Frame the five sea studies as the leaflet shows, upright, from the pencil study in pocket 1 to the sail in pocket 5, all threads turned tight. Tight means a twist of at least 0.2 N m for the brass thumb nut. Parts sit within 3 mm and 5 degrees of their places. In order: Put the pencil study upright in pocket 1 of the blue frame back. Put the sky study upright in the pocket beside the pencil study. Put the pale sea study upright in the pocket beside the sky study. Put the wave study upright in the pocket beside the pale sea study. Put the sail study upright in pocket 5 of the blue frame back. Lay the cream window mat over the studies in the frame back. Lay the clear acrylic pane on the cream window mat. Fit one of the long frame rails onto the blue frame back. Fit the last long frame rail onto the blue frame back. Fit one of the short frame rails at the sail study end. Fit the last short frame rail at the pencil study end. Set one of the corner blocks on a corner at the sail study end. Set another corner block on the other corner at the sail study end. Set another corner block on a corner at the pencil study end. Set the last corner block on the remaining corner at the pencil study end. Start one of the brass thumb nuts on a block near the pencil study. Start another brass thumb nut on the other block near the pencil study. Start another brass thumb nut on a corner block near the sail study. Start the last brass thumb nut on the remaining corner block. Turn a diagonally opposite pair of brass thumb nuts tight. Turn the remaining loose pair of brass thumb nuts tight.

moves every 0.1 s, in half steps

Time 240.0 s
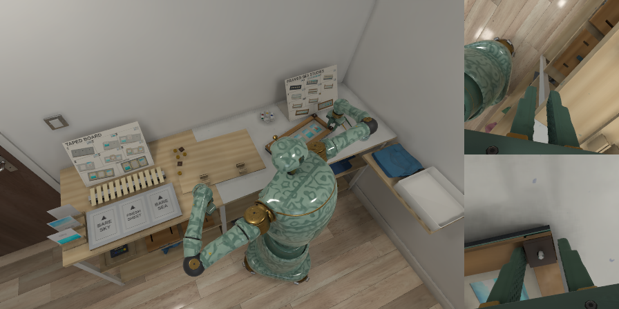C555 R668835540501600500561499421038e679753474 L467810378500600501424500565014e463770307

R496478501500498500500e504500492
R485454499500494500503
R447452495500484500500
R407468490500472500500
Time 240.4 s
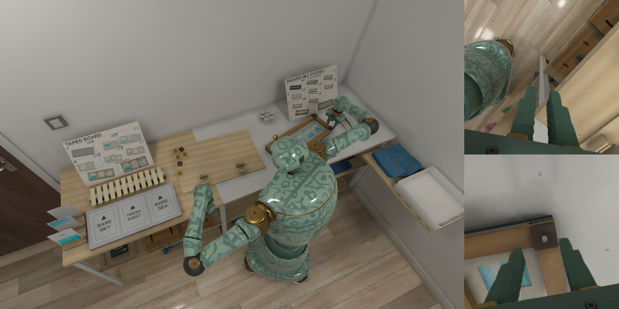C555 R664828540500600500565500424041e679752472 L467810378500600500424500565014e463770307

R380486490498466501500
R375496489498464501500
R371498488498464501500
R373498488500464500500e477524548
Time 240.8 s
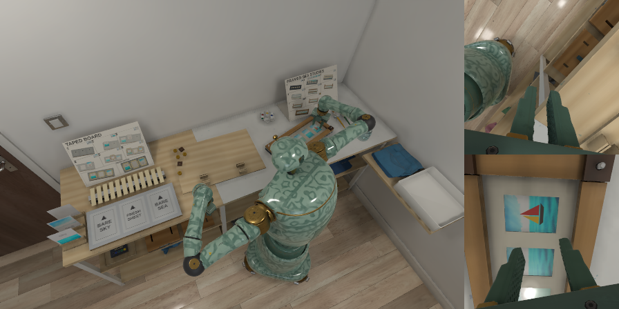C555 R638826538501600500582499443041e676752479 L467810378500600500424500565014e463770307

R371498488501464502500e471532555
R373498490501464502500e464536559
R373500488499464503500
R371498488499464503500
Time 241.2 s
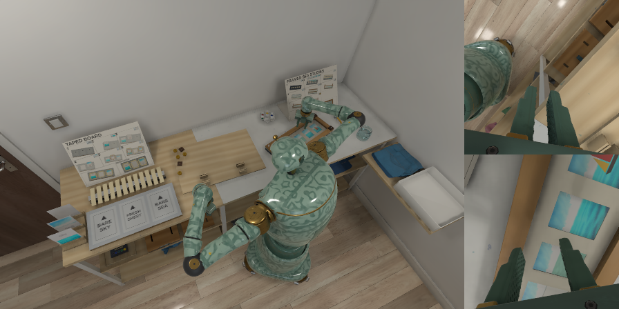C555 R615825536501600500593499463041e668759491 L467810378500600500424500565014e463770307

R375498487498466501500
R382498489500468500500
R408498492501474502500
R434498494501482502500
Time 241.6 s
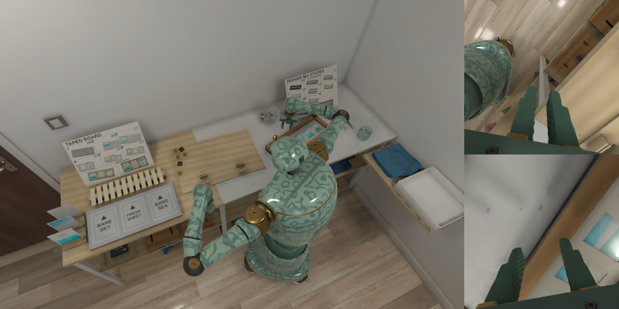C555 R589825534501600500599499487041e654769504 L467810378500600500424500565014e463770307

R467498497501490502500
hold
hold
hold
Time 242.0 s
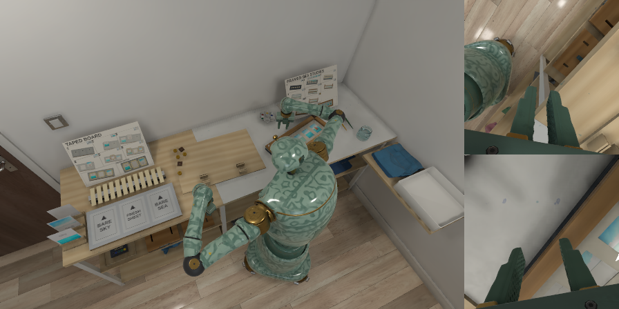C555 R583825533500600500600500493041e651771506 L467810378500600500424500565014e463770307

B501502500
B503507500
B506514500
R497498497 B510522500
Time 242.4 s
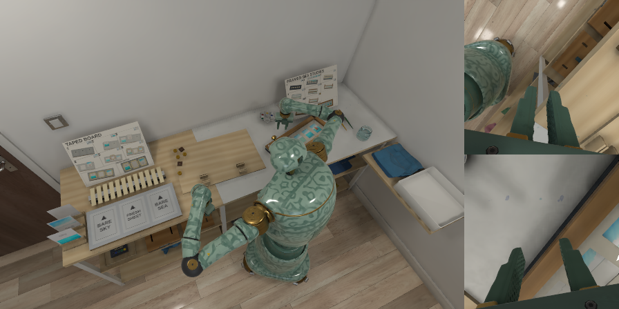C555 R581825532499600500600501493041e648771505 L464810377500600500424500565014e460770305

B514530499
B517537499
B520544499
B523550500
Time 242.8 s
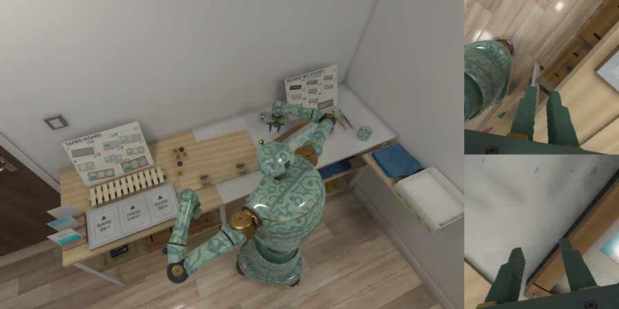C555 R568825527499600500600501493041e633771498 L452810372500600500424500565014e445770299

B525555500
B527559499
B529562499
B530564499
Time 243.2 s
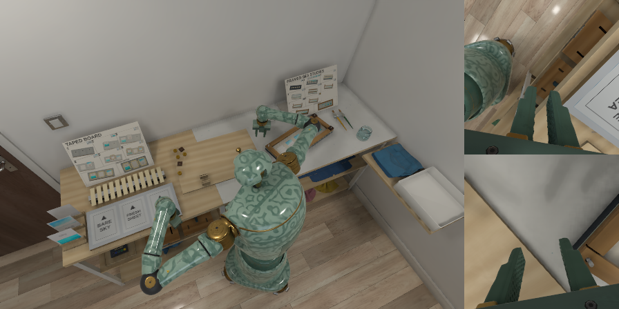C555 R542825515500600500600500493041e609771488 L425810361500600500424500565014e420770289

B530566499
B530566499
B530566499
B529565499
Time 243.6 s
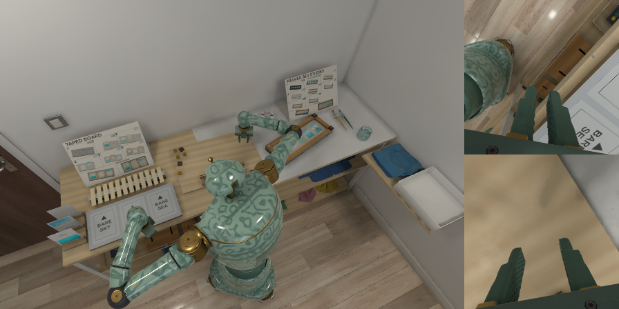C555 R514825504500600500600500493041e582771476 L397810349500600501424500565014e392770278

B528563500
B527558500
B525554499
B522548499
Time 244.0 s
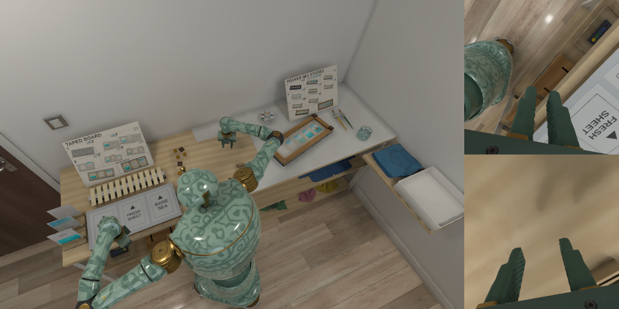C555 R491825494500600500600500492041e557771466 L374810340501600501424500565014e367770268

B520543500
B517536500
B513529499
B509521500
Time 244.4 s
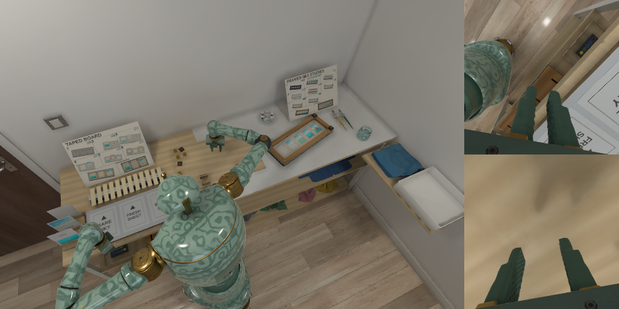C555 R474825487500600500600500492041e541771459 L356810333501600501424500566014e351770261

B506514500
hold
hold
hold
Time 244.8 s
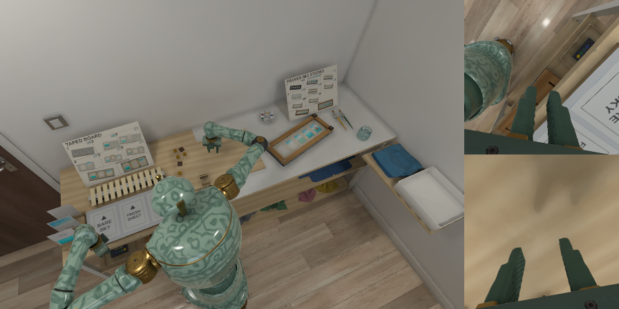C555 R469825485500600500600500492041e537771457 L352810331501600501425500566014e347770260

hold
hold
R471500495500498500500
R440502492
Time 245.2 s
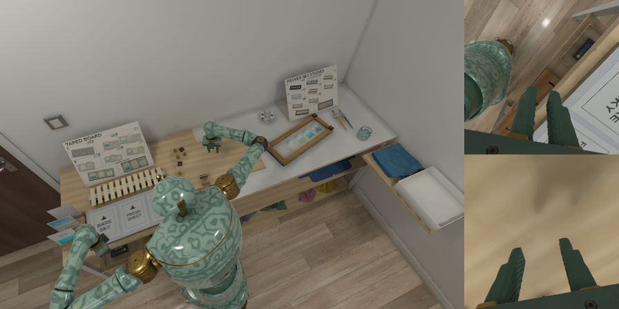C555 R469825485500600500600500492041e536772458 L352810331500600501425500566014e347770260

R404504487500496500500
R380506485500494500500
R369506483500492500500
R367506483500492500500
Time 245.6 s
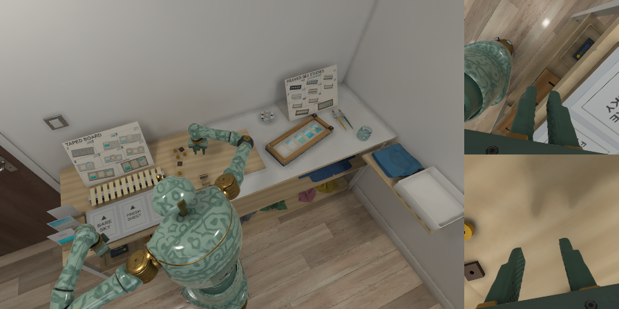C555 R445826482500600500600500497041e515780466 L352810331500600500425500566014e347770260

R369506483500494500500
R375506483503494501500
R404510485503494501500
R437514490
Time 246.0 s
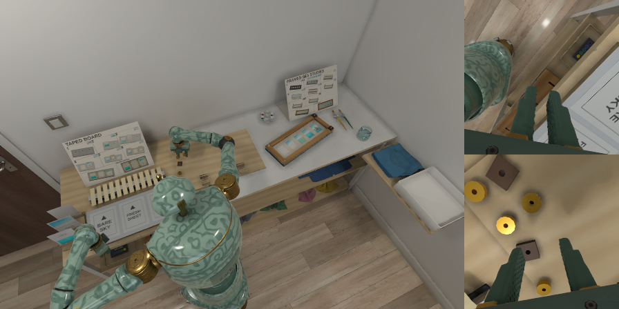C555 R420828479501600500600499502041e491784468 L352810331500600500425500566014e347770260

R471510497
hold
R500500500
hold
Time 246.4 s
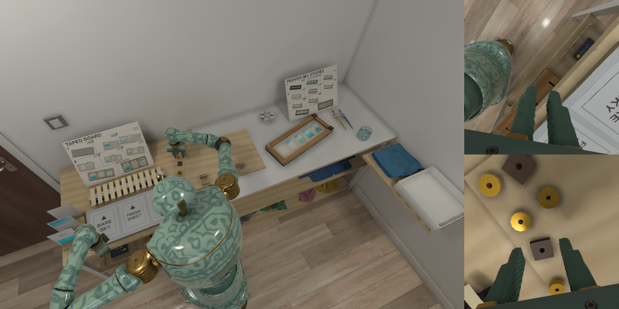C555 R416829478500600500600500502041e487785468 L352810331500600500425500566014e347770260

R501502497
R498516488
R496530478500498500500
R495538474
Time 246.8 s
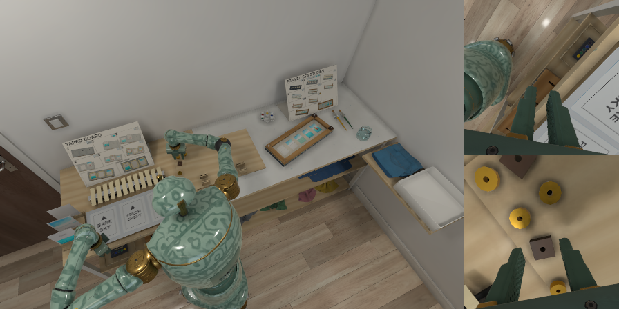C555 R415831477500600500600500502041e487787467 L352810331500600500425500566014e347770260

R496536476500498500500
R499532485
R500528494
R501520497
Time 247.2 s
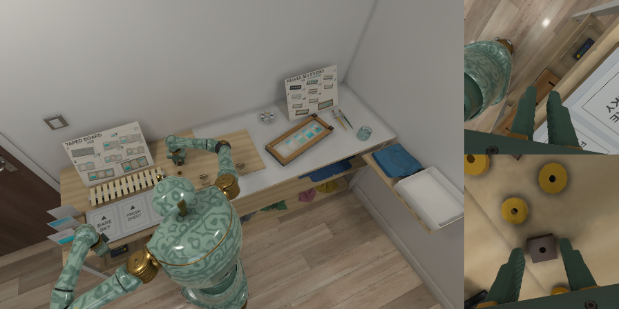C555 R415840473500600500600500503041e487791466 L352810331500600500425500566014e347770260

R502514499
hold
R500502500
hold
R500502500500500500460
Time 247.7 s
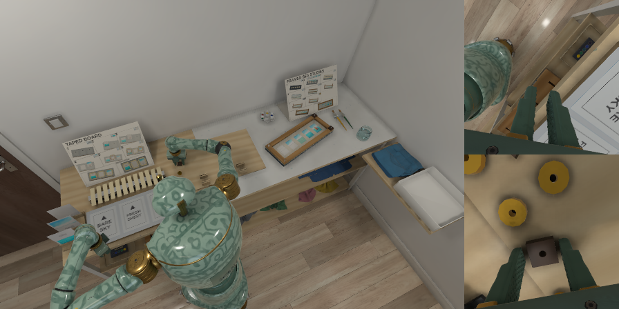C555 R415841473500600500600500503040e487792466 L352810331500600501425500566014e347770260

hold
R502502499
hold
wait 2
R506476500500504500500
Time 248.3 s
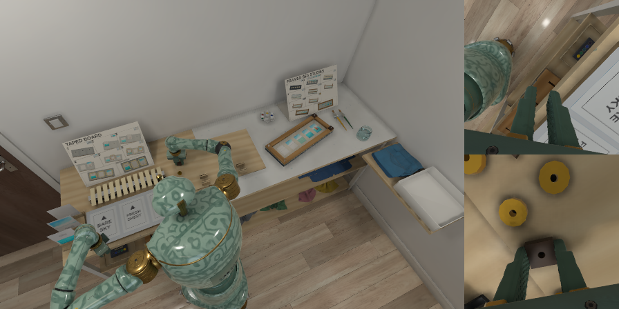C555 R414841473500600500600500503029e487792466 L352810331500600500425500566014e347770260

R516452503500514500500
R553448513500546500500
R595464522500578500500
R617478526500594500500
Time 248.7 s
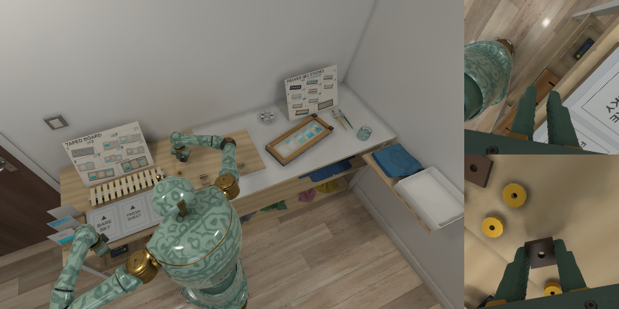C555 R425833475499600501596501473029e498785468 L352810331501600501425500566014e347770260

R626488527497600499500
R626492527497600499500
R627492529497598499500
R629490529499598498500
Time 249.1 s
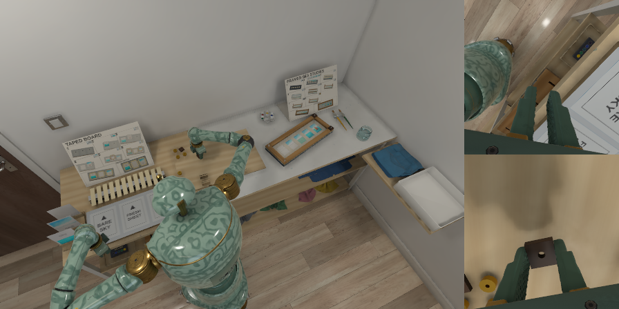C555 R451831481500600500555501417029e522777465 L352810331501600501425500566014e347770260

R631490528499600498500
R626492527500598500500
R627492529500600500500
R628490531500600500500
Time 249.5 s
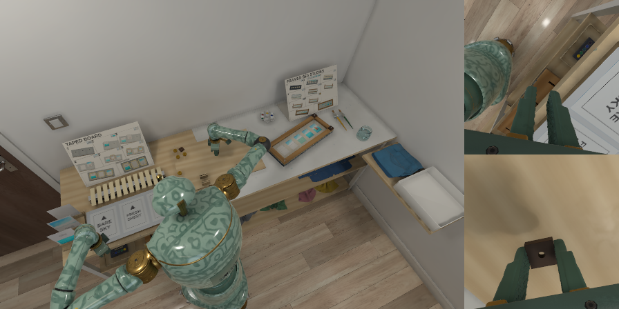C555 R477829487500600500486500401029e542768454 L352810331500600501425500566014e347770260

R627490529500598500500
R627490529500598500500
R626490527500598500500e545470448
R624490528500596500500
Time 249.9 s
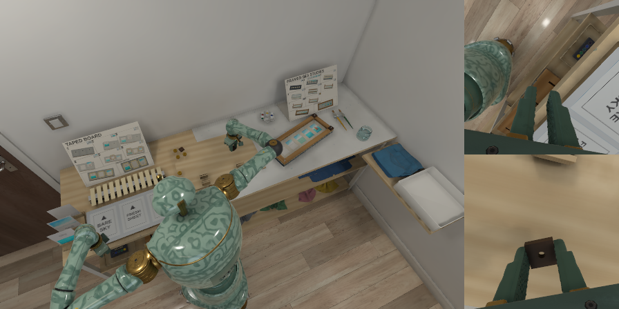C555 R504827493500600500424500435029e554760442 L352810331500600501425500566014e347770260

R626490527500598500500
R626492527499596498500
R624492528499598498500e514482474
R627492529501598497500e510490481
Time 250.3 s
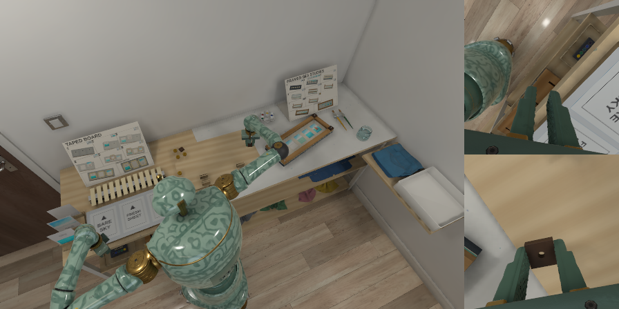C555 R530826499499600499400499502029e559755435 L352810331500600501425500566014e347770260

R625492530502596499500
R623494529502596499500
R613498526501588497500
R588508520501566497500
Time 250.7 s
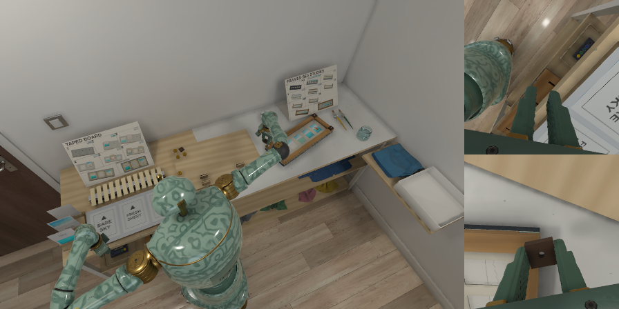C555 R556825505499600500424500565029e559753435 L352810331500600501425500566014e347770260

R555514512501542497500
R525512506502520499500
R507504502500506500500
R500500500500500500500
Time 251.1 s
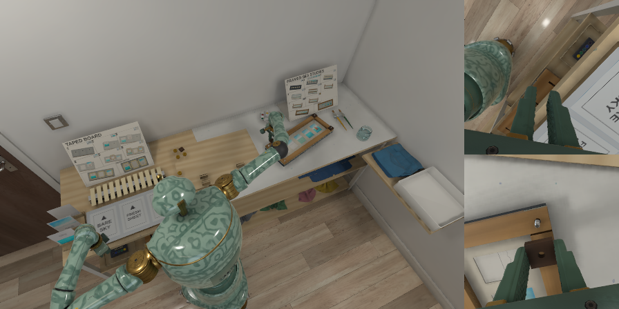C555 R563827507500600500439500579029e558754436 L352810331500600500425500566014e347770260

hold
R497500499
R486504490
R476508481
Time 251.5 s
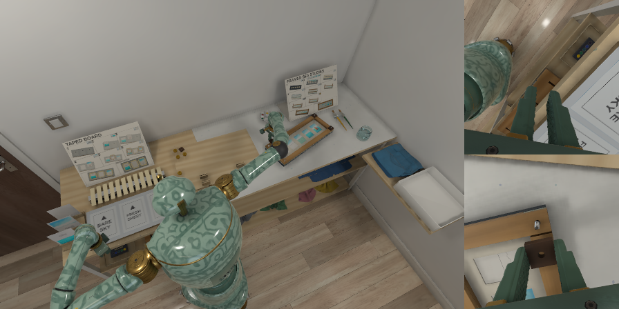C555 R562827506500600500439500579029e558754436 L352810331500600500425500566014e347770260

R476510479
R479510484
R488506491
hold
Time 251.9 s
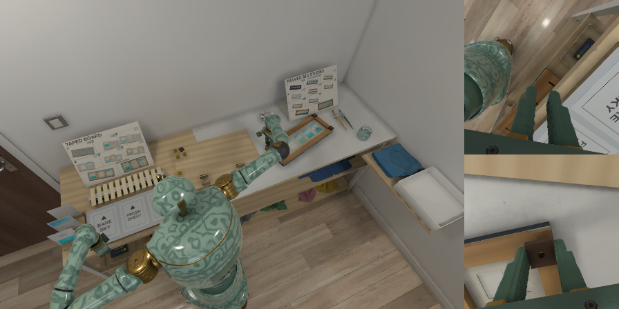C555 R558829503500600500439500579029e559752433 L352810331500600500425500566014e347770260

hold
R500502500
R500506500
R500508500
R500508500
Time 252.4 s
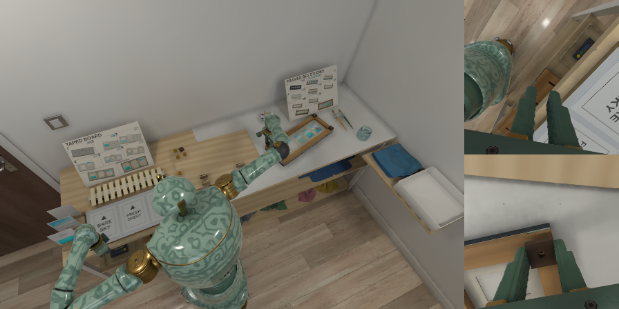C555 R558831503500600500439500579029e559753434 L352810331500600500425500566014e347770260

R500506500
R500506500
hold
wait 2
R502498499
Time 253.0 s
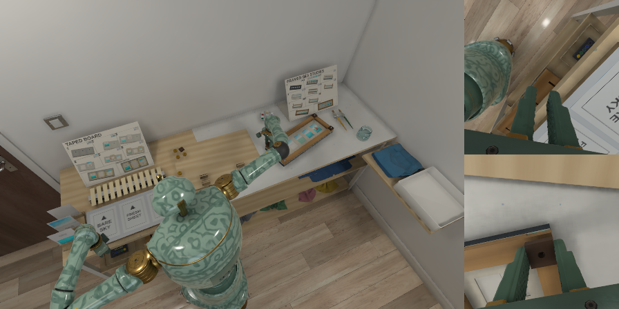C555 R558831503500600500439500579029e559753434 L352810331500600501425500566014e347770260

R502494499
R503492501
hold
R501502502
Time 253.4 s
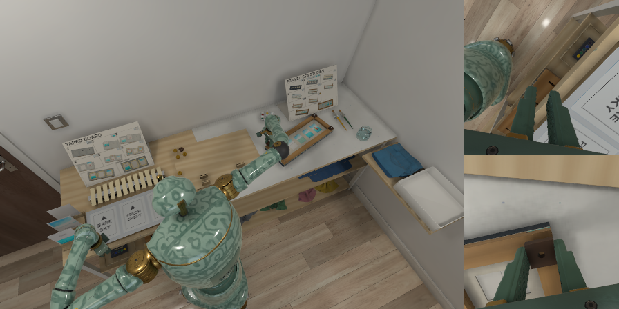C555 R558830503500600500439500579029e559753434 L352810331500600500425500566014e347770260

R500508500
R502510499
R502508499
R500504500
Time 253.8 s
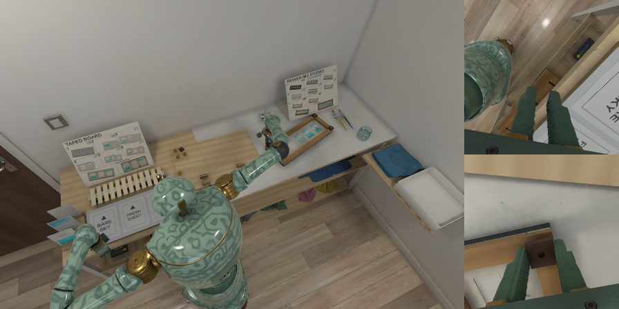C555 R558832503500600500439500579029e559753435 L352810331500600500425500566014e347770260

hold
hold
hold
R500504500
R500510500
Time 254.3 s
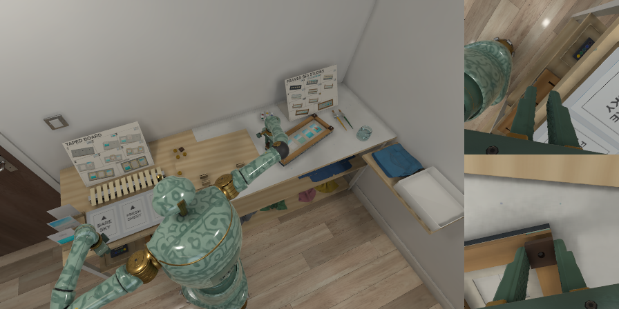C555 R558833503500600500439500579029e559753435 L352810331500600500425500566014e347770260

R500512500
R500512500
hold
hold
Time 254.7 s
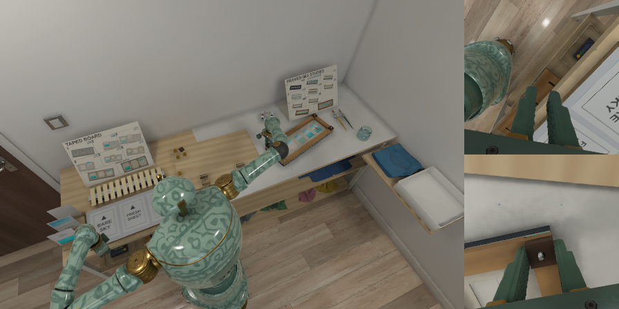C555 R558835503500600500439500579029e559754435 L352810331500600501425500566014e347770260

R500502500500502500510
R500502500500502500509
hold
hold
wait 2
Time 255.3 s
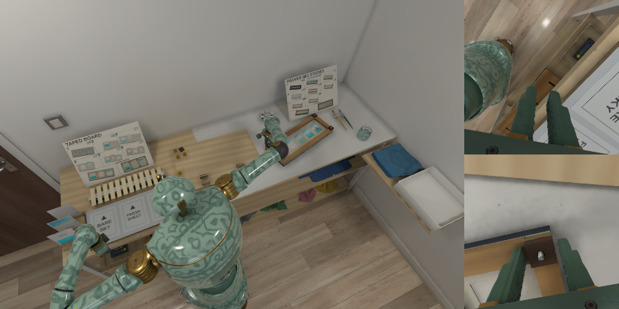C555 R558835503500600500439500579038e558754435 L352810331500600500425500566014e347770260

R497476499e506498492
R487454498500498500503e507490485
R448454497e503486490
R409468496
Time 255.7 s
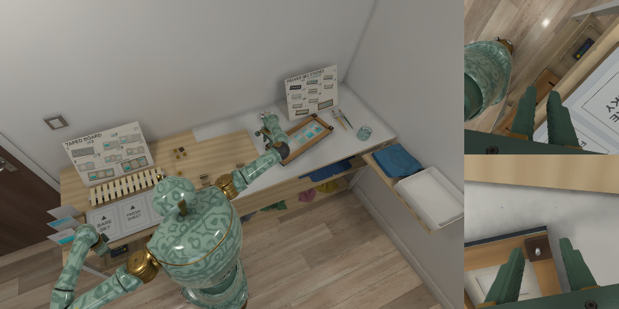C555 R554828503500600500439500579041e559752433 L352810331500600501425500566014e347770260

R386486496500498500500
R377496495
R375502495499498503500
R373502496499498503500
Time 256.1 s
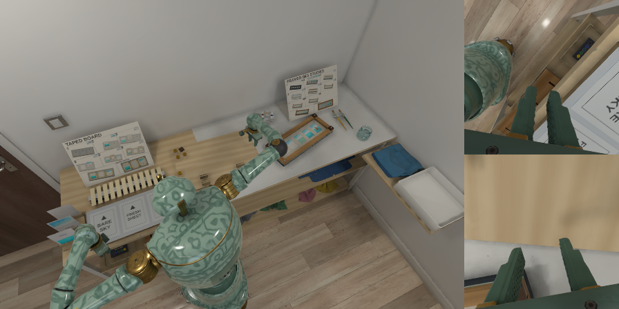C555 R529826502500600500438500578041e556752438 L352810331500600500425500566014e347770260

R375502495500496500500
R373502494
R373502494
R373502496501498502500
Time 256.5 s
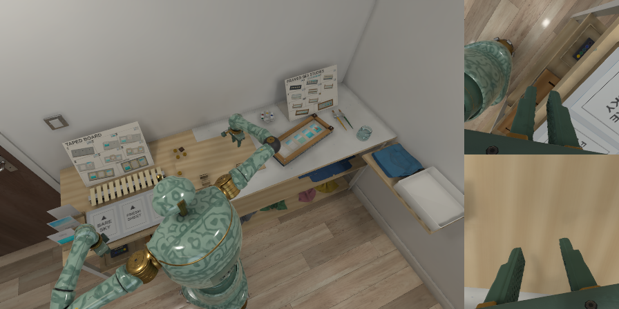C555 R502826501501600500436500577041e549759447 L352810331500600500425500566014e347770260

R375502495
R375502495501498502500
R375500495498498501500e422568549
R375500495498498501500
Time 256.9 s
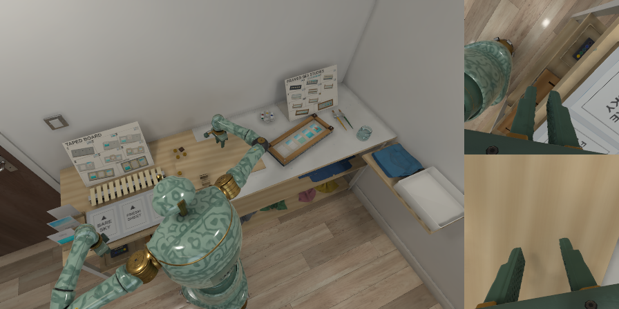C555 R479827500500600500435500576041e535774458 L352810331500600500425500566014e347770260

R375500495500496500500
R375504493
R375502493
R375500493503498501500
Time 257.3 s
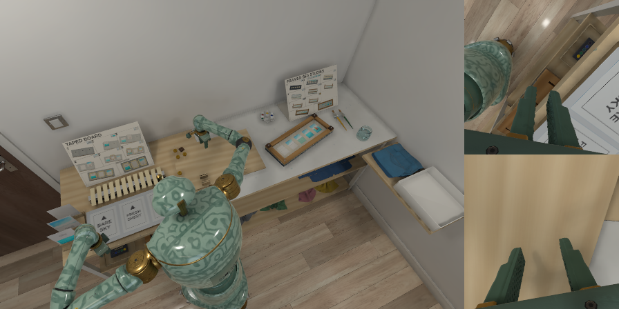C555 R453827500500600499434501575041e513783466 L352810331500600500425500566014e347770260

R375500495
R375502495501496502500
R380502496
R386502496
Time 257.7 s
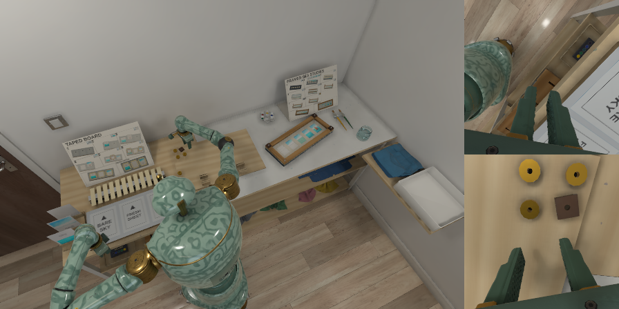C555 R427827499500600499432501574041e488785468 L352810331500600500425500566014e347770260

R414508496503498501500
R446514498
R477514500
hold
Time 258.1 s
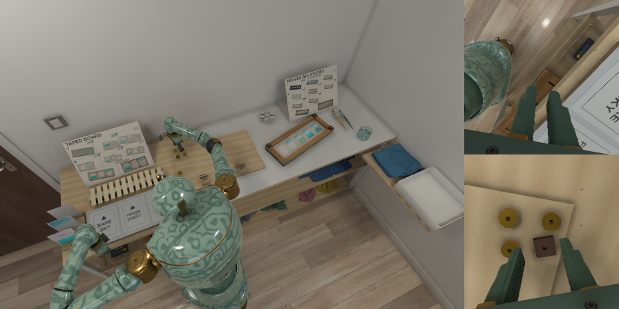C555 R410829498500600500431500573041e474785465 L352810331500600500425500566014e347770260

hold
hold
hold
R509514507500504500500
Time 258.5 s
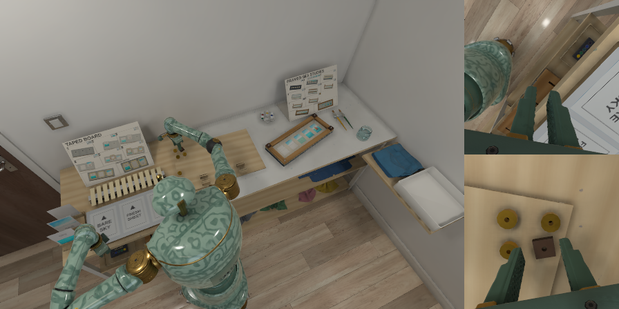C555 R410829498500600500432500573041e475785465 L352810331500600500425500566014e347770260

R518530515500506500500
R521538516500506500500
R516536516500506500500
R509532507
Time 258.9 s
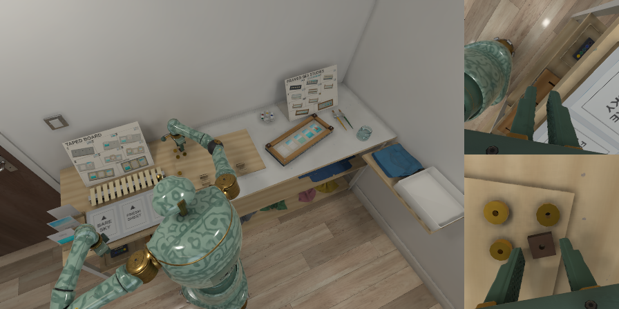C555 R414837501500600500435500576041e476788465 L352810331500600500425500566014e347770260

R503526503
R502520499
R502514499
hold
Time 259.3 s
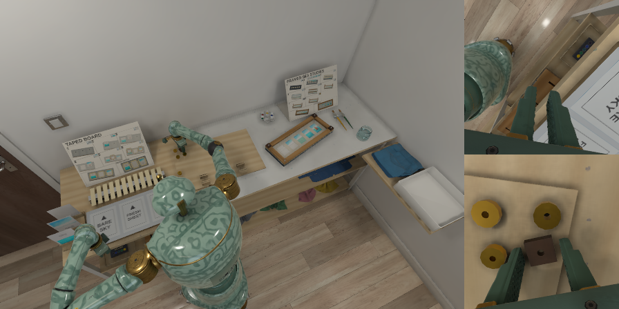C555 R414841502500600500435500576041e477790465 L352810331500600500425500566014e347769260

hold
R500502500
R500502500500500500460
hold
hold
